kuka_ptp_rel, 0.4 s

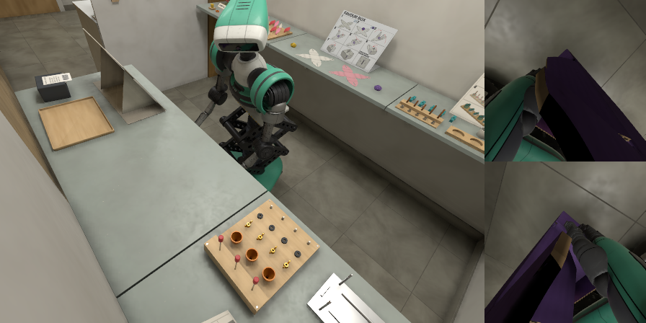R joints 17 10 -19 57 52 -45 73, 393 -76 323, 5 92 -38, 13 -39 -91, 30, tips 56 104 74, 26 144 96, 4 154 101, -18 146 96, -40 123 85. L joints 17 7 -15 55 49 -48 70, 392 64 323, 1 -93 -38, -13 -38 92, 30, tips 57 -103 75, 28 -143 97, 4 -153 103, -18 -145 97, -40 -123 85. Torso joints 108. Base. Camera 763 920 1574, -42 -54 -73, -85 52 11

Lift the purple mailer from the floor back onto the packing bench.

R: PTP_REL {A1 -0.94, A2 3.62, A3 -2.24, A4 9.61, A5 -2.79, A6 -8.01, A7 12.42}
R: GRIP(14.9)
R: SET_index({index_x 1.2, index_y -0.3, index_z 1.2})
R: SET_ring({ring_x 1.0, ring_y -0.2, ring_z 1.7})
L: PTP_REL {A1 0.04, A2 6.17, A3 -7.46, A4 9.51, A5 1.33, A6 -5.99, A7 13.50}
L: GRIP(14.1)
L: SET_thumb({thumb_x -2.0, thumb_y 0.1, thumb_z 0.2})
L: SET_index({index_x -0.1, index_y 0.7, index_z -0.3})
